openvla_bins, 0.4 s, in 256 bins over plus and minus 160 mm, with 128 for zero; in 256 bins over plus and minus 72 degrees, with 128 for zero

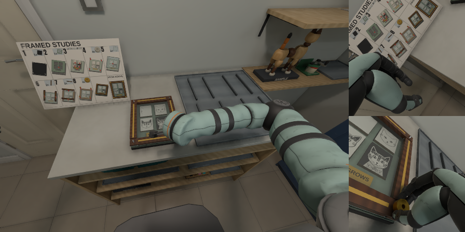R 14 68 538, -3 64 76, 16 -75 64, 16, tips 12 25 104, 20 52 105, 5 55 105. L -517 56 375, -2 64 77, -5 76 -64, 11, tips 13 -23 104, 13 -56 105, 6 -36 62. Base. Head -12 42. Camera 513, 3 -65 -76

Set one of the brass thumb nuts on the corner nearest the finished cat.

128 128 128 128 126 127 53 125 113 133 129 136 131 128 136 131 128 128 128 128 128 128 32 128 128 128 128 128 128 128 128 128 128 128 128 128 128
